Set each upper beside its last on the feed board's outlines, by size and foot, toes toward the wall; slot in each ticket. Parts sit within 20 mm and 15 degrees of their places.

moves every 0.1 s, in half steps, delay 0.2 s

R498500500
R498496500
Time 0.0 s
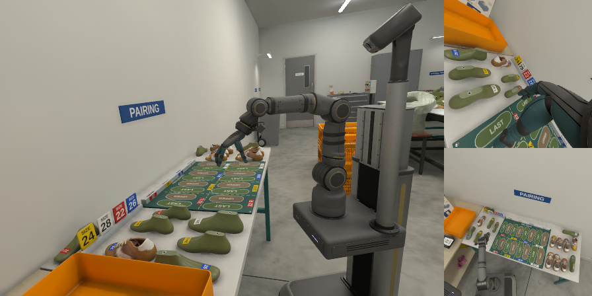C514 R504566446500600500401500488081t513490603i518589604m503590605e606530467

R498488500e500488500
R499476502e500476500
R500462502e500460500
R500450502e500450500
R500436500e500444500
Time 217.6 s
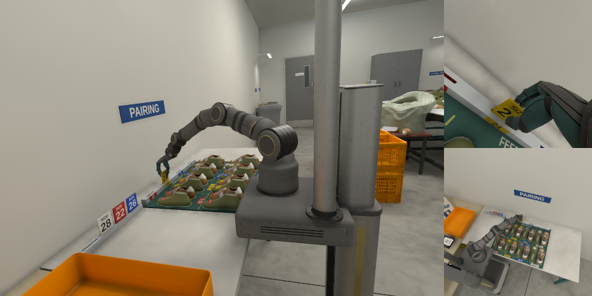C514 R415601527497600501408497539020t513523605i518555606m504555605e500526474

R499464494
R494442485
R489426462500498500500
R481424432500498498500
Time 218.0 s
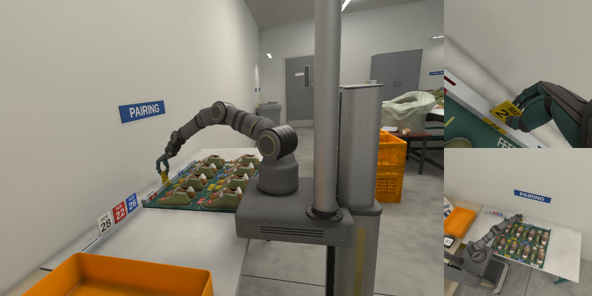C514 R415598526497600501408497539019t513524605i518555606m504555605e500525474

R474436403500496498500
R470454384500496498500
R467472372500494498500
R466486368500494498500
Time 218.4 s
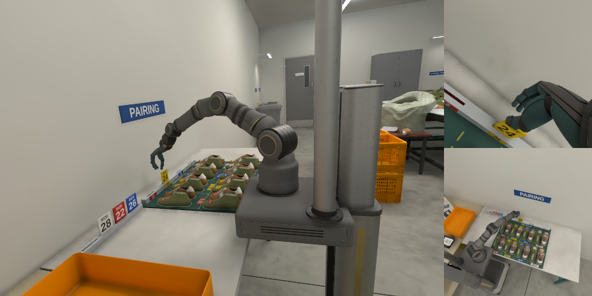C514 R412587515497600501407497538019t513524605i518555606m504555605e500515468

R465494364500492498500
R465498364500492498500
R465498364500492498500
R465498364500492498500
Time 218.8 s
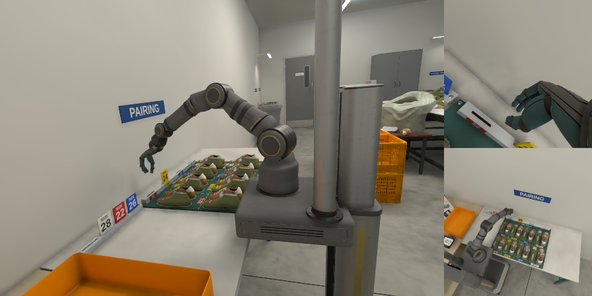C514 R407585494498600501406498534019t513524605i518555606m504555605e498507458

R465500364500492498500
R465500364500492498500
R465502364500494498500
R463504367500494498500
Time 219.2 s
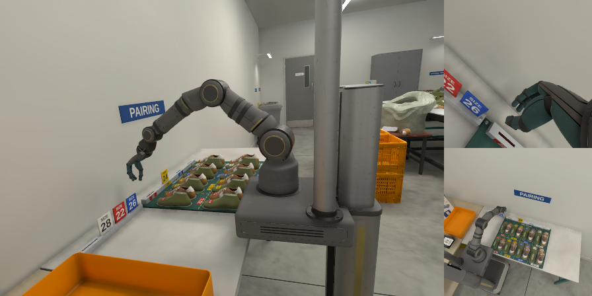C514 R401585473499600501405499530019t513524605i518555606m504555605e495504447

R468510376
R472518394500496498500
R480522418
R485522448
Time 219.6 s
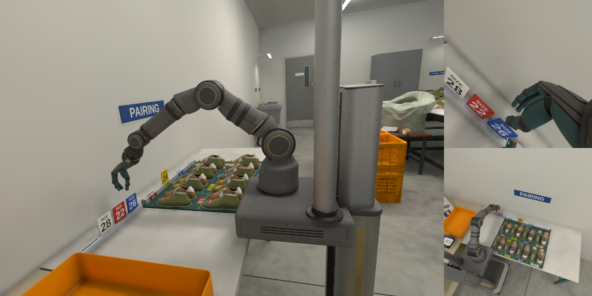C514 R395586452500600500404500527019t513524605i518555606m504555605e491505435

R493520471
hold
hold
hold
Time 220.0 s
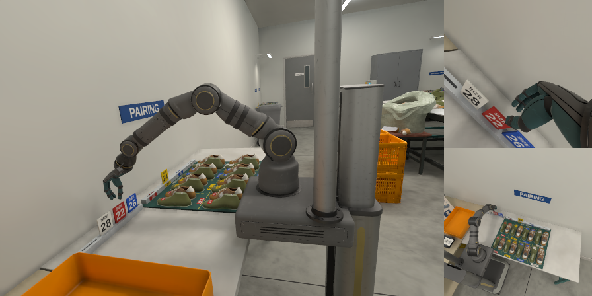C514 R393589443501600500404501526019t513524605i518555606m504555605e489508429

hold
R500504502
R500512502499500502500
R499528502
R499540502
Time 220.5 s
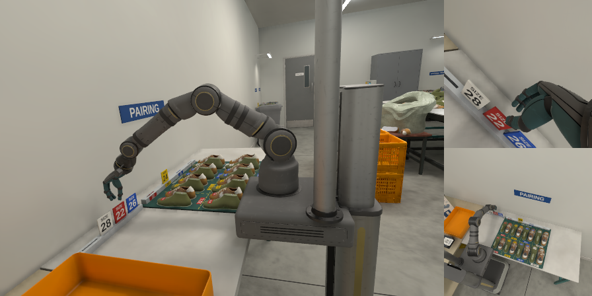C514 R393590442501600500404501526019t513524605i518555606m504555605e488508429

R499546502
R500548502
R500542502
R500536502
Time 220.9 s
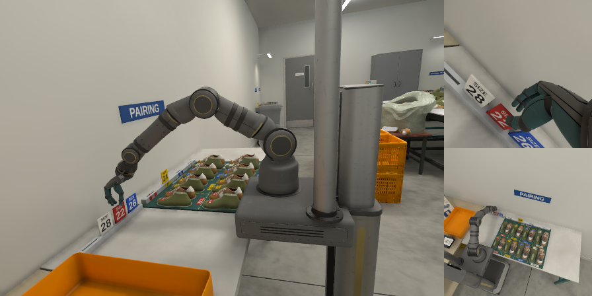C514 R392596443500600500404500526019t513524605i518555606m504555605e487510429

R500524502
R500516502
hold
hold
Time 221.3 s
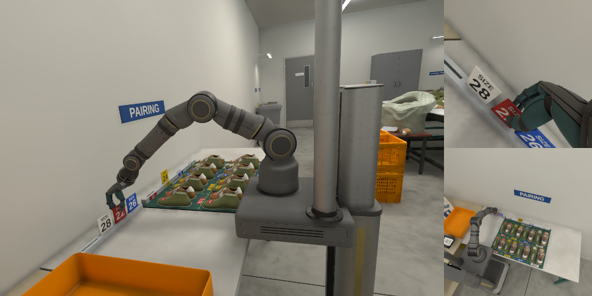C514 R393602443500600500404500526019t513524605i518555606m504555605e485513429

hold
Rt500503500i500496500m500497500
Rt500505500i500494500m500495500
Rt500505500i500494500m500495500
Rt500505500i500493500m500495500
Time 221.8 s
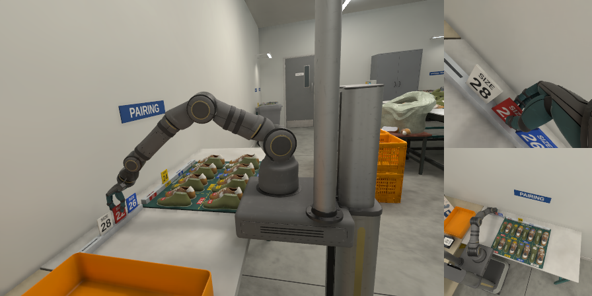C514 R392602443500600500404500526018t513524605i518555606m504554605e484514429

Rt500505500i500493500m500495500
Rt500505500i500493499m500495500
Rt500505500m500495500
Rt500502499m500500499
